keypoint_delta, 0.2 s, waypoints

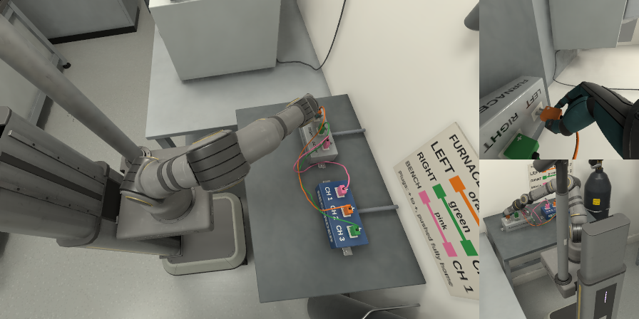R 215 639 480, 64 76 8, -12 1 99, 13, tips 13 20 104, 13 54 106, 5 37 56. Base. Camera 732, -7 90 43, 100 8 0

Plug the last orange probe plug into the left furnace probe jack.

R499504500499501512502501487t501505499i501495498m500500500
